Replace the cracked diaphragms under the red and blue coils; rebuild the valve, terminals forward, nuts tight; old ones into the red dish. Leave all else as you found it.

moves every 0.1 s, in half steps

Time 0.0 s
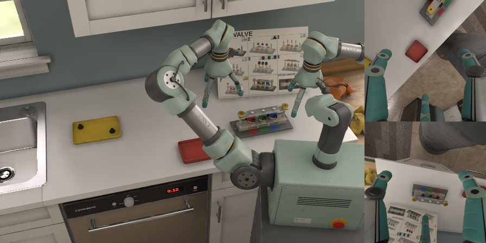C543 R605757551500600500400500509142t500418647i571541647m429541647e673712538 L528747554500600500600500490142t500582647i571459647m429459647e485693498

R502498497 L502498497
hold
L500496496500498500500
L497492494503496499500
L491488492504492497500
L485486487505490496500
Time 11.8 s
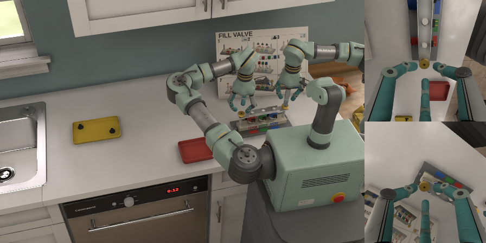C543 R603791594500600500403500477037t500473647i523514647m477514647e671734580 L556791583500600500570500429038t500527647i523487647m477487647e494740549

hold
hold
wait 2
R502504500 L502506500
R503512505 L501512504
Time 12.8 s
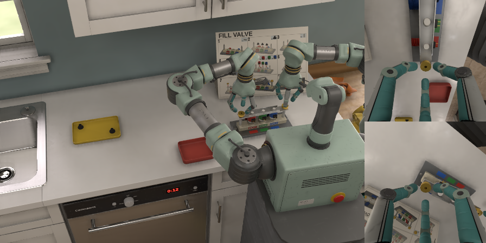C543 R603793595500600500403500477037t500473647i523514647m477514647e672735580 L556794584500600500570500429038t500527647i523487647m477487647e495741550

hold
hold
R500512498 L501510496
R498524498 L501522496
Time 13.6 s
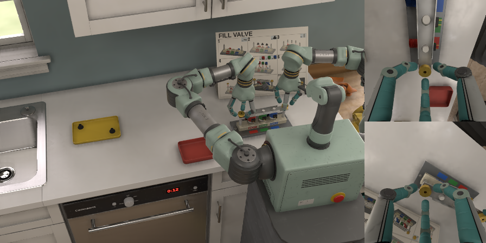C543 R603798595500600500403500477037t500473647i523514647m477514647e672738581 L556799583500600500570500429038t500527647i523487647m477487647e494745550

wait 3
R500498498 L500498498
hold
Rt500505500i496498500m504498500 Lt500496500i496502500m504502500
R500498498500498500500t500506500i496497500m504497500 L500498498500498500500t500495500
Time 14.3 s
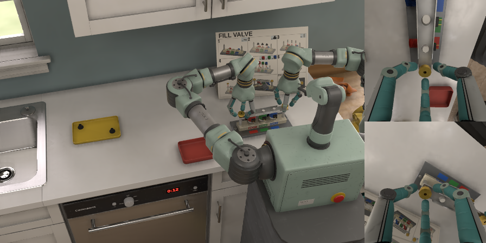C543 R603800595500600500403500477036t500474647i523513647m477513647e672739581 L556799583500600500570500429036t500526647i523487647m477487647e494745550

R500498498500494500500t500506500i496497500m505497500 L500498498500494500500t500495500i496503500m504503500
R500498498500492500500t500506500i495497500m505497500 L500498498500492500500t500495500i496503500m504503500
R500496498500490500500t500506500i495497500m505497500 L500498498500492500500t500495500i496503500m504503500
R500496498500492500500t500501500i495497500m505497500 L501498496500492500500t500495500i495502500m505502500
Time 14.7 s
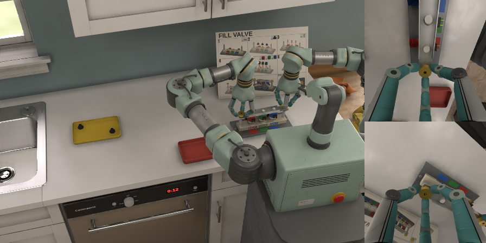C543 R603800595500600500404500473024t500480648i518510647m482510647e672739581 L556799583500600500573500432025t500520647i518490647m482490647e494745550

R500498498500484500500t500506497i495497497m506497497 L501496496502484500500t500499499i499500499m502501499
R498498498500446500500t500514493i485491491m516491491 L500498498502446500500t500492496i489506494m511507494
R500498498500402500500t500521489i476486484m525486484 L500498498500402500500t500484492i479512487m520513487
R501496496500370500500t500523488i474484482m527486482 L500496498500372500500e505536507
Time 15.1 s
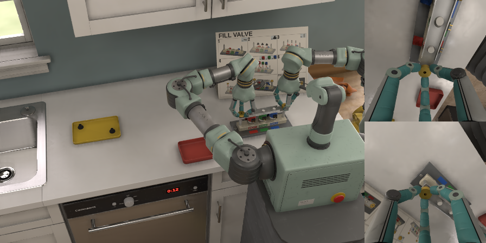C543 R603800595500600500415500447020t500482646i515511646m483507647e671738581 L556799583500600500589500455021t500518646i517492646m485490646e494747550

R501496496502360500500t500522488i476483482m528488482 L500496498500360500500t500485493i480509489m516511490
R499496496500356502500t500521489i477482483m529489482 L500496498500356500500t500486493
R499494496500356500500i478481483m529490482 L500496498500356502500
R501494496500356500500 L500496498500356502500t500485492i479510488m518511489e511536508
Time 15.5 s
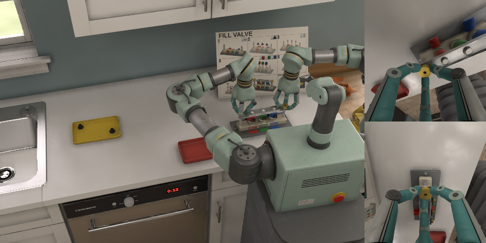C543 R603800595500600500484500401020t500483646i515511646m483507646e671734580 L556799583500600500593500538021t500518646i517491646m484491646e495753551

R501494496500356500500 L500496498500356502500t500486493i480509489m517510490
R501496496500356500500 L500496498502354500500t500484492i478511487m519511488
R501494496500356500500m529491482 L501496496502356500500t500482490i476512485m522512486e513542506
R503496496500358500500 L499496496500358500500t500480489i474514483m524514484
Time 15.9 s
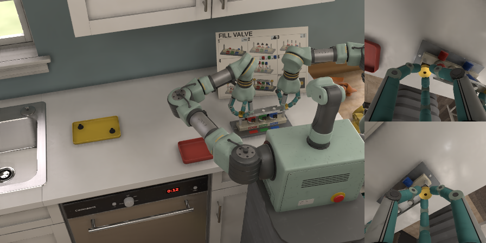C543 R602800595500600500566500425020t500483646i515510646m483507646e671731579 L556799584500600500530500595020t500518646i517491646m484492646e496760552

R503496496500360500500 L499496496500360500500e510528504
R503494496500362500500 L501496496498362502500m524513484e506508503
R503494496500362500500 L501496496500364502500e504498503
R502496498500364500500 L501496496500364502500e504498503
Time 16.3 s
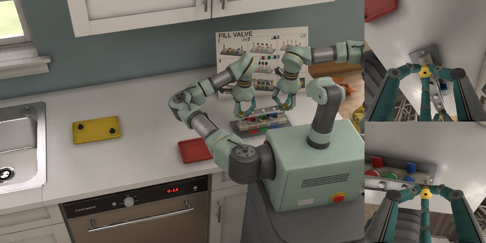C543 R602800594500600500600500499020t500483646i516509646m484509646e670728578 L556799584500600500449500586020t500518646i516491646m484492646e497763553

R502494498502364500500 L501494494500364500500e500500500
R502494498502364500500 L501494494500362500500e500500500
R502496500500362500500 L501496496500362500500e500500500
R502496500500362500500 L503496496500362500500e506502503
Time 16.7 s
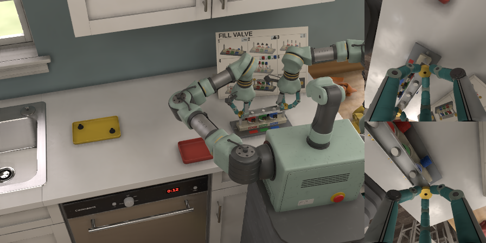C543 R603800594500600500568500573020t500483646i516509646m485509646e670726578 L556799584500600500402500520020t500518646i516491646m484492646e497763553

R502494500500362500500 L503496496500364500500e506502503
R500494500502364500500 L503496496500364500500e506502503
R500494500502364500500 L503494496500364500500i475515483m525512484
R500494500500384500500 L503494496500384500500
